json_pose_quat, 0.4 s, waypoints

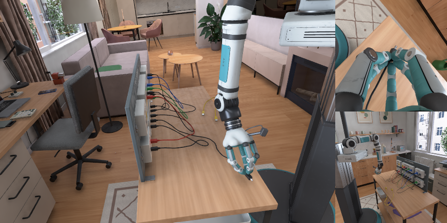R 195 457 858, -43 45 -79, 85 49 -18, 10, tips 0 -12 145, 12 -4 145, 7 10 144, -7 12 146, -13 -6 145. Base. Camera 146 1029 1410, 45 -75 -48, -88 -47 -9
{"arm": {"position": [0.195, 0.457, 0.858], "rotation": [0.315, -0.499, -0.803, -0.081], "gripper": 0.010, "thumb": [0.000, -0.012, 0.145], "index": [0.012, -0.004, 0.145], "middle": [0.007, 0.010, 0.144], "ring": [-0.007, 0.012, 0.146], "little": [-0.013, -0.006, 0.145]}, "base": [0.000, 0.000, 0.000]}

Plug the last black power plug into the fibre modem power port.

{"arm": {"position": [0.261, 0.424, 0.951], "rotation": [0.298, -0.660, -0.670, -0.164], "gripper": 0.006, "thumb": [0.000, -0.011, 0.145], "index": [0.012, -0.004, 0.144], "middle": [0.006, 0.009, 0.144], "ring": [-0.007, 0.009, 0.144], "little": [-0.011, -0.003, 0.144]}}
